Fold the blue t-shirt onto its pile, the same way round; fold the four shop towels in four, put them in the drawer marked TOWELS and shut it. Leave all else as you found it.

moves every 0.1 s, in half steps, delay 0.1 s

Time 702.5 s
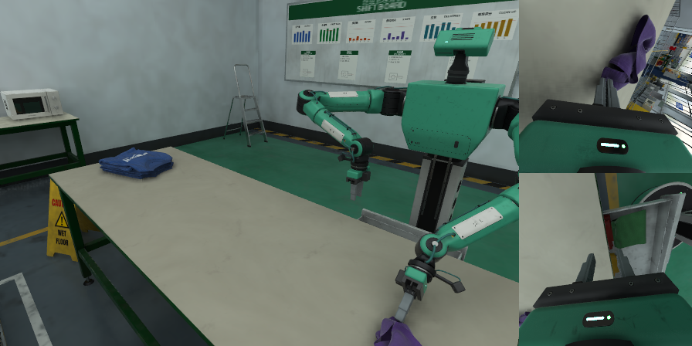C522 R605643529502600497569500572040e561556608 L595664392446562443457421455002e706590446

L517484515
L526476522
L535472528
L536472532
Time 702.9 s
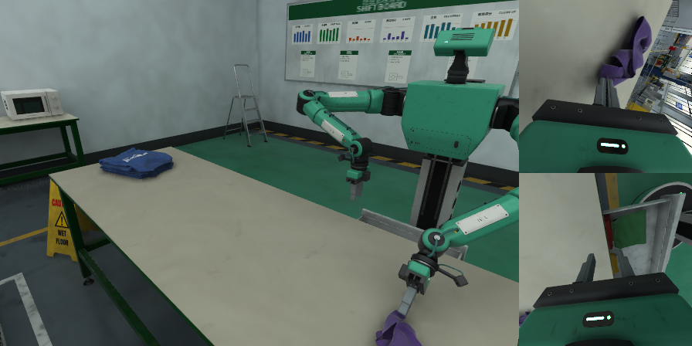C522 R605643529502600497569500572040e561556608 L600660396446562443457421455002e713588442

L536476535501502499500
L534478536504502496500
L536480538506500494500e526478484
L534482539504500496500e523480486
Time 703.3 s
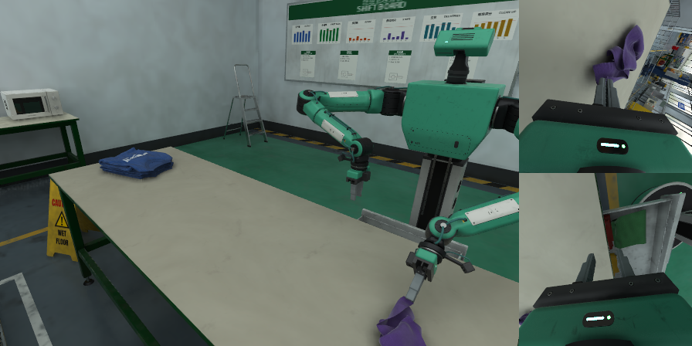C522 R605643529502600497569500572040e561556608 L608655405447565445455424453002e722584437

L537486539503500494500
L539486541506500494500
L537486539506500494500
L537488539506500494500
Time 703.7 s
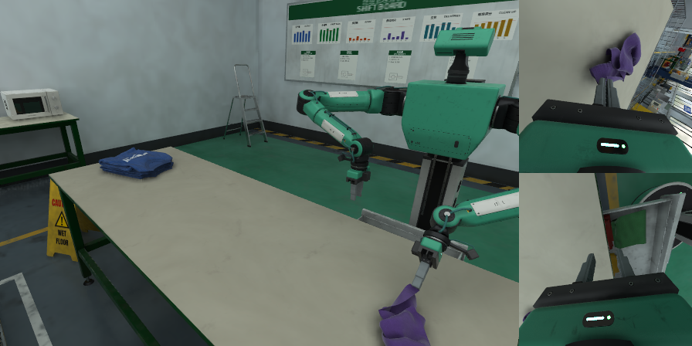C522 R605643529502600497569500572040e561556608 L616652413449568448452427451002e728581434

L537490542506500494500
L537488542507500493500
L537488542507500493500e513486493
L537490542509500492500e513482493
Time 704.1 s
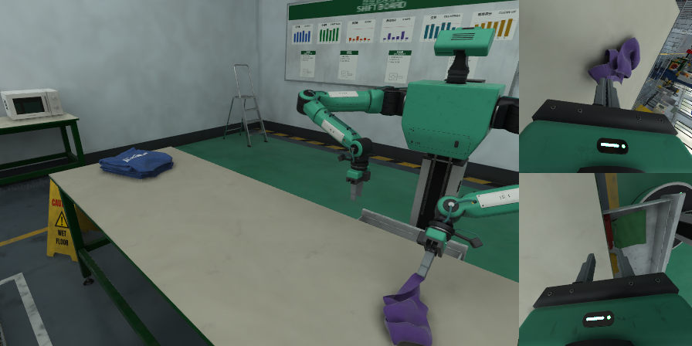C522 R605643529502600497569500572040e561556608 L622651421452573451450431447002e734578433

L536490541509500492500
L537490542509500492500
L537492542509500492500
L537492542507500490500
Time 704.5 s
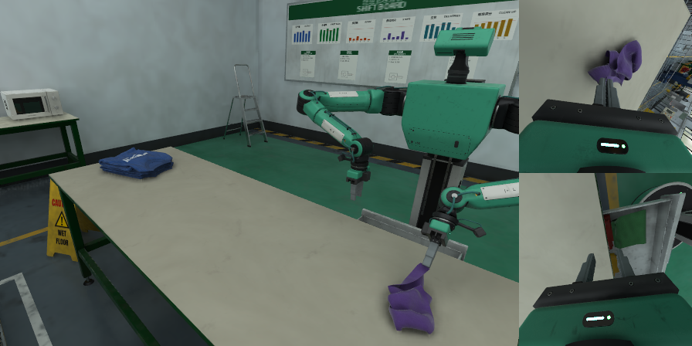C522 R605643529502600497569500572040e561556607 L631649431457579456445439443002e738576431

L537492542509500489500
L534494539509500492500
L530494535507500493500e507486496
L526496528506500494500e506490497
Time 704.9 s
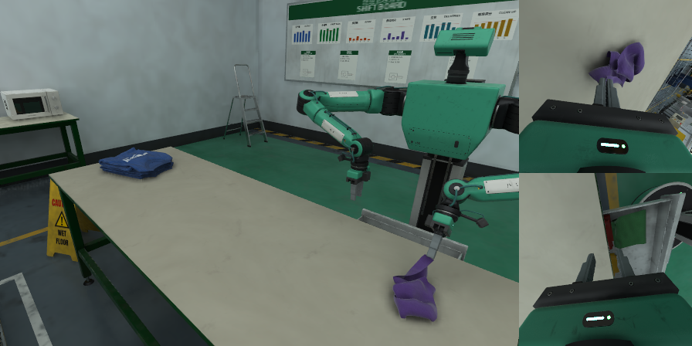C522 R605643529502600497569500572040e561556607 L638648439462583460442445440002e741574431

L518496522504500496500
L511498512
L504498504501500499500
hold
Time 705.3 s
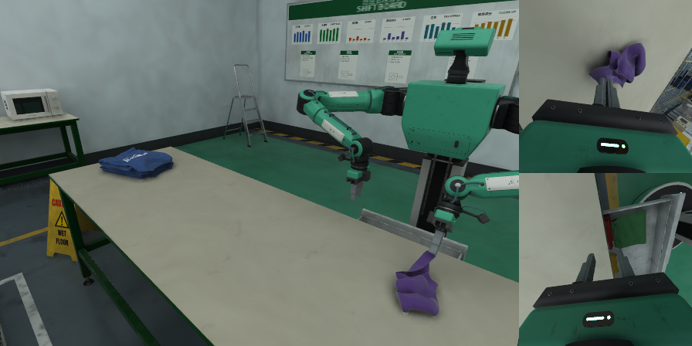C522 R605643529502600497569500572040e561556607 L639648441463585462441447439002e742573430

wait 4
L500500500
hold
hold
hold
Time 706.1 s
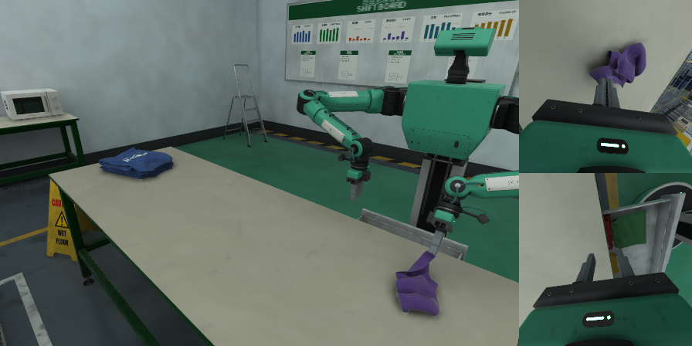C522 R605643529502600497569500572040e561556607 L639648440463585462441447439002e741573431

L501490501503500497500
L501478501507500493500
L499466501510500490500
L499460501513500488500
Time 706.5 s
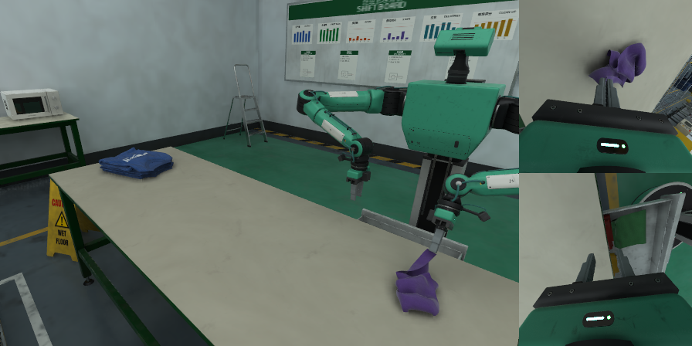C522 R605643529502600497569500572040e561556607 L639643440468589467439454436002e741571430

L498456504515502486500
L498454504515502486500
L500456506515500486500
L501456507513500485500
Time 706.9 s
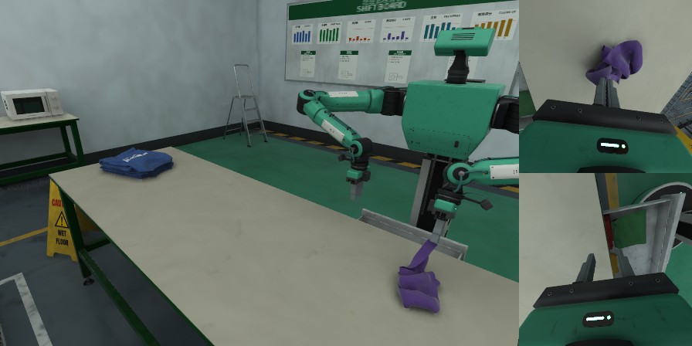C522 R605643529502600497569500572040e561556607 L638635441476594476435465432002e738565430

L501456507512500486500e479472501
L500454508512500489500e482472501
L501456510510500490500
L503456511510500490500
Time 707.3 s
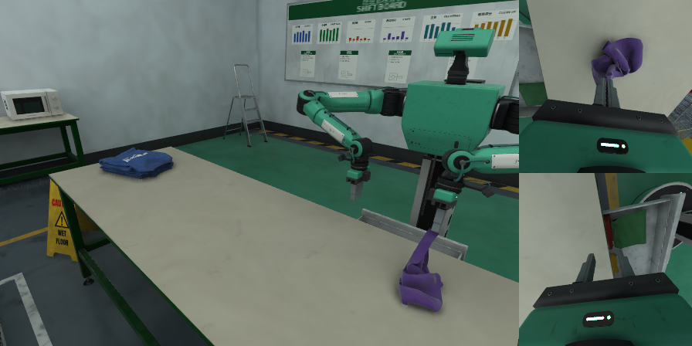C522 R605643529502600497569500572040e561556608 L638625443485598484432478430002e736559430

L502456514512500489500
L501456516512500489500
L501460516510500490500
L502464514509500492500
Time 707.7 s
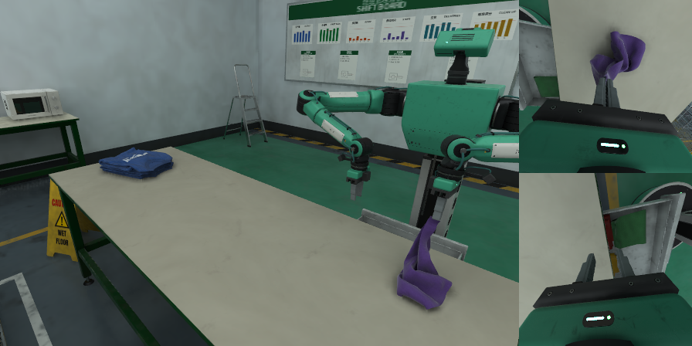C522 R605643529502600497569500572040e561556608 L638616446492599492431489429002e733556430

L503470511507500493500
L503478509506500494500
hold
L503496503
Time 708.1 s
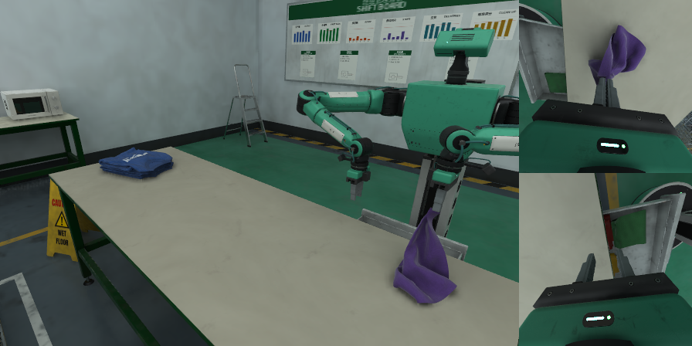C522 R605643529502600497569500572040e561556608 L638613447495600496431493428002e731554431

L503498503
hold
hold
hold
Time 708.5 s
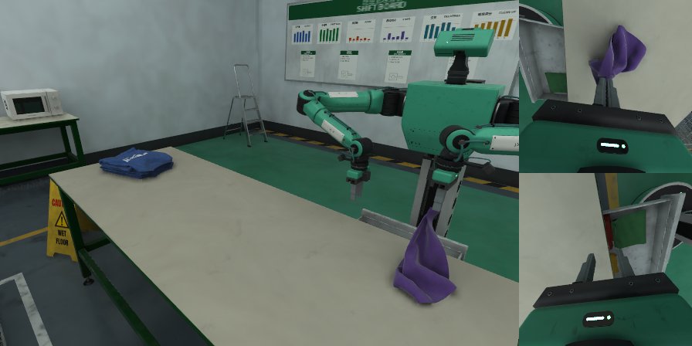C522 R605643529502600497569500572040e561556608 L638613447495600496431493428002e731554431

hold
hold
hold
hold
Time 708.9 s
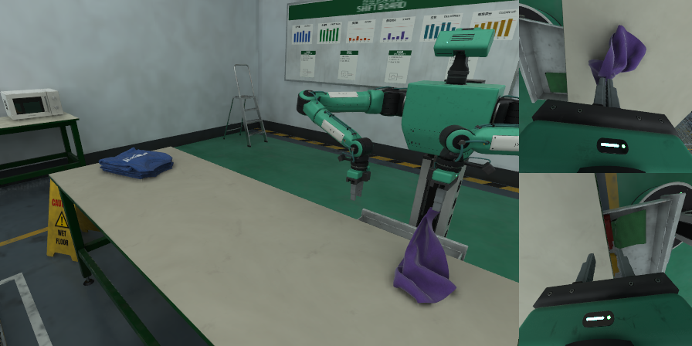C522 R605643529502600497569500572040e561556608 L638613447495600495431493428002e731554431

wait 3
R501498501497500497500 L503488503
R501496501493500493500e498498516 L501474504
R501492504489500488500 L503460506501500499500
R501490504486500485500 L504450510502500496500
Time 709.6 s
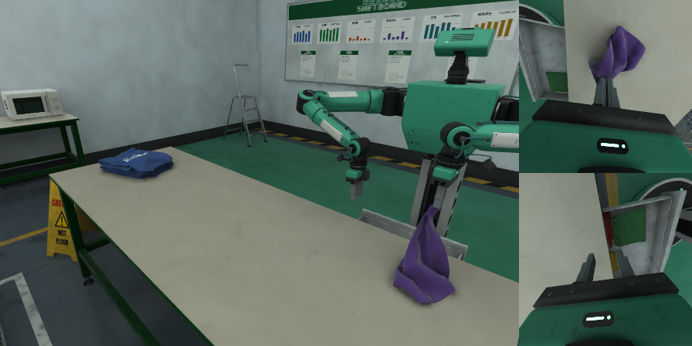C522 R605642530509599492569500572040e561556612 L638607448496600496431494428002e731552431

R503490506486500485500 L505446511502500496500e490472504
R501490504486500485500 L503446511503500497500e490474504
R503490503485500484500 L504448513503500497500e493474504
R503490503485500484497 L504448513503500497500
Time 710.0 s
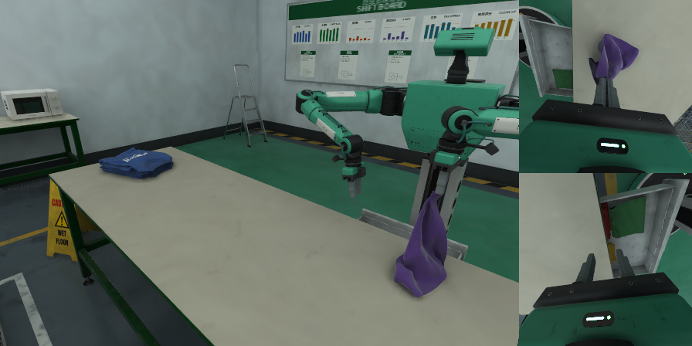C522 R605640530520596481569500572039e561558622 L639596451498600498431497428002e730546431

R506488503485500484500 L505448514503500497500
R506488503483500485500 L507448516504500496500
R507488502483500485500 L507450516
R506488500485500484500 L507448516
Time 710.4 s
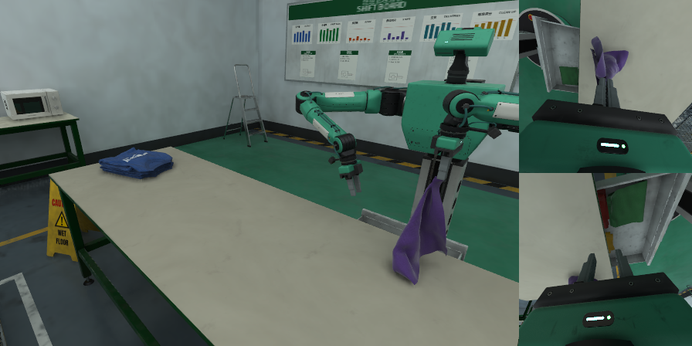C522 R606638531529591472569500572037e562560631 L639586453500600500431500428002e729541432

R507486499485500484500 L507450519
R508486500483500483500 L505446520
R510486502483500483500 L507446521e491470508
R508486503483500483500 L508446523
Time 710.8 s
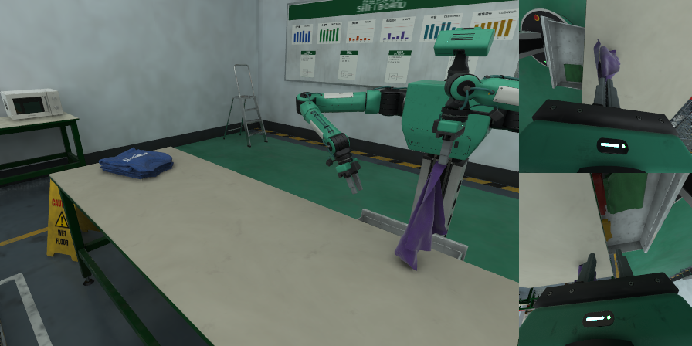C522 R607635530540583462569500572037e564563638 L640575457500600500431500428002e728535433

R508484500483500483500 L508448526
R508486500483500483497 L509450527501500499500
R508486500483500483500 L509452527
R508486503483500483500 L509456527
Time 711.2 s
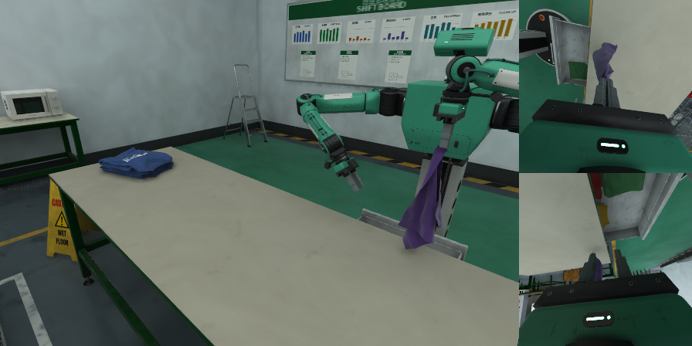C522 R608633531550572452569500572034e566565645 L641565463500600500431500428002e727530435

R508484503482500484500 L509464530
R508484500483500483500 L509468530e494478508
R510484499482500481500 L512472530e501466510
R510484499482500481500 L512478530e504460513
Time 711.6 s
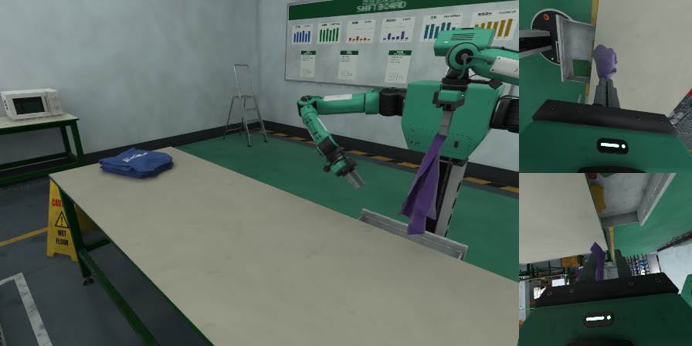C522 R609630531559558444569500573034e568569650 L642558469500600500431500428002e726524437

R510486499482502481500 L513480531e503468511
R509486497482502481500 L515480533
R510484496482500481500 L513480534
R513484496481500483500 L513484534
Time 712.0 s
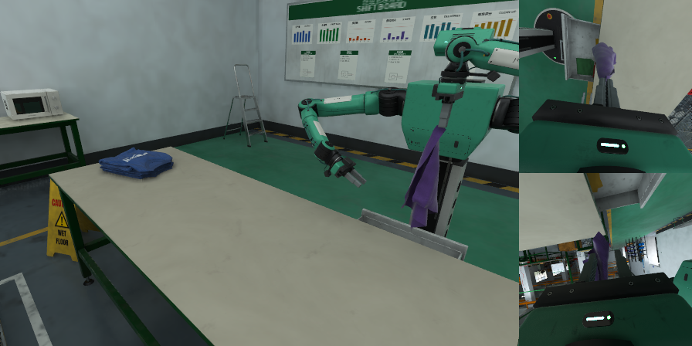C522 R611626530566540437569500572034e570573653 L645554477500600500431500428002e727519439

R513486496482500484500 L513488531
R510488496485500484497 L513492529
R509490497488500487500e508530500 L512494524
R507492499492500491500e507524502 L511496517
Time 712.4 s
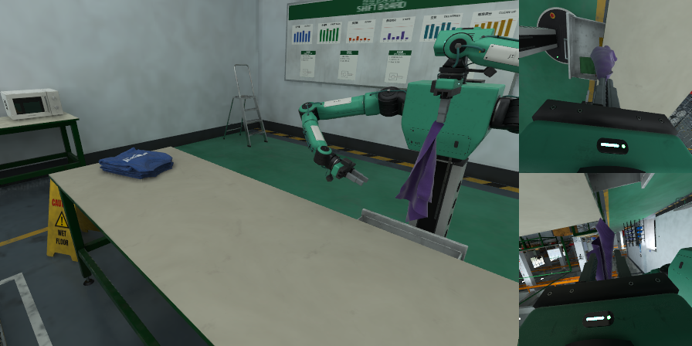C522 R613624529570526433569500572031e572579654 L647552483500600500431500428002e726517440

Re504516499 L507498510
R501498499499500499500
R501498499
hold
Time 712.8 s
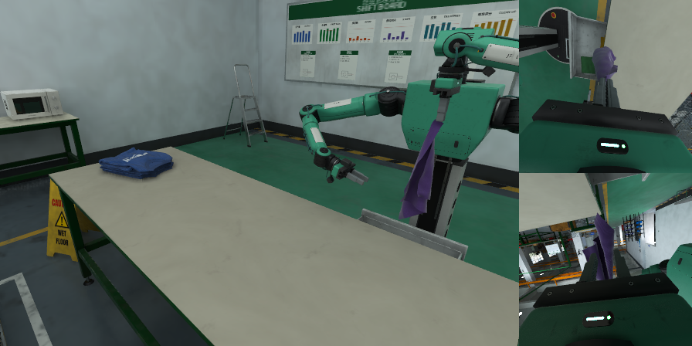C522 R612624529570524433569500572031e573581655 L647552483500600500431500428002e726517440

hold
hold
hold
hold
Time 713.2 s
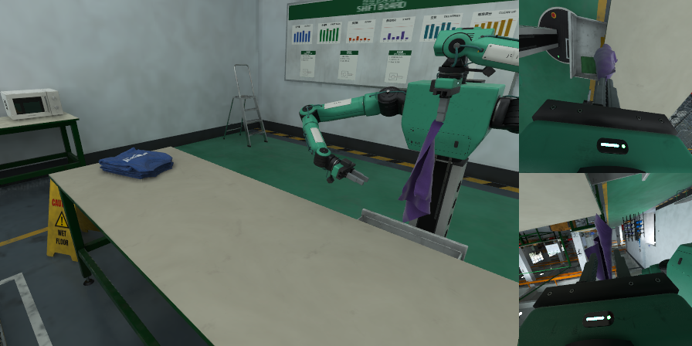C522 R613624529570524433569500572031e573581655 L647552483500600500431500428002e726517440

L506498500
hold
L504498499
L504498499
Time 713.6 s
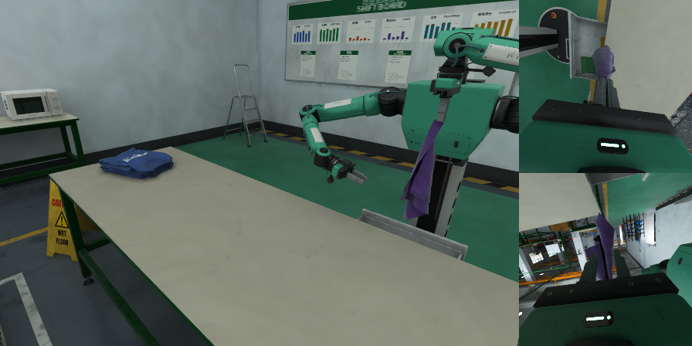C522 R613624529570524433569500572031e573581655 L647552483500600500431500428002e726517440

hold
hold
hold
hold
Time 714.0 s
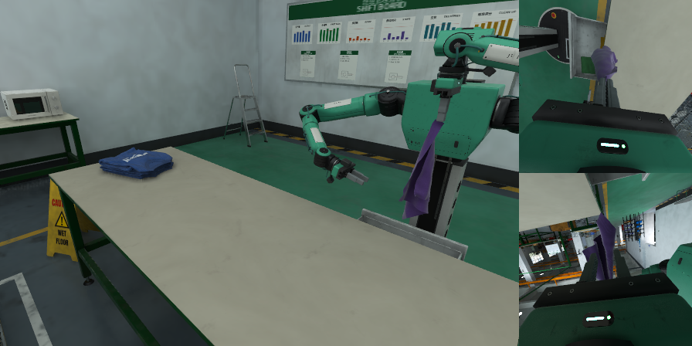C522 R612624529570524433569500572031e573581655 L647552483500600500431500428002e726517440

hold
hold
hold
hold
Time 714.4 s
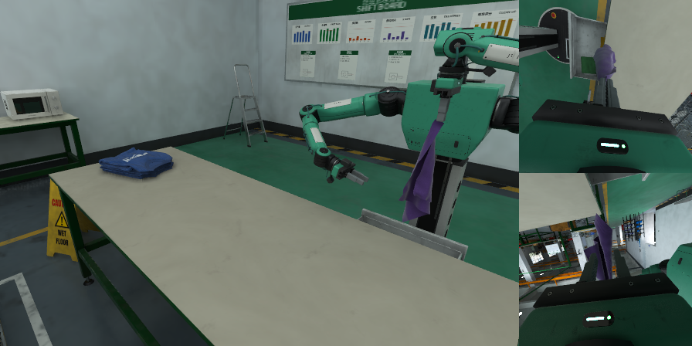C522 R612624529570524433569500572031e573581655 L647552483500600500431500428002e726517440

hold
hold
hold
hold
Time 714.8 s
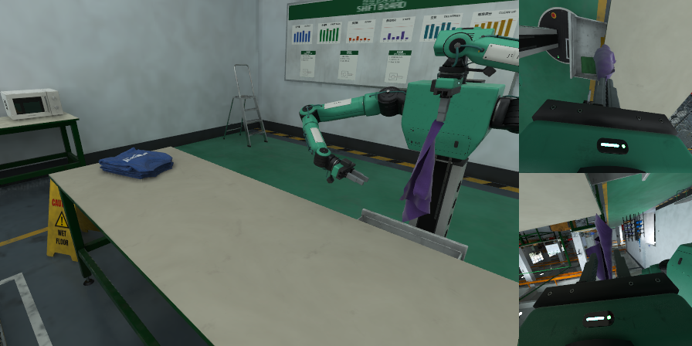C522 R613624529570524433569500572031e573581655 L647552483500600500431500428002e726517440

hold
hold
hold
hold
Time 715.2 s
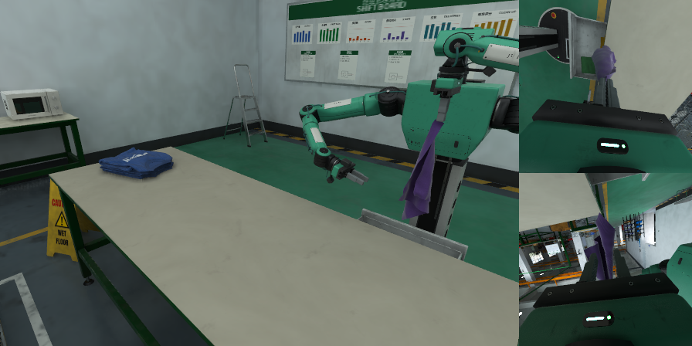C522 R613624529570524433569500572031e573581655 L647552483500600500431500428002e726517440

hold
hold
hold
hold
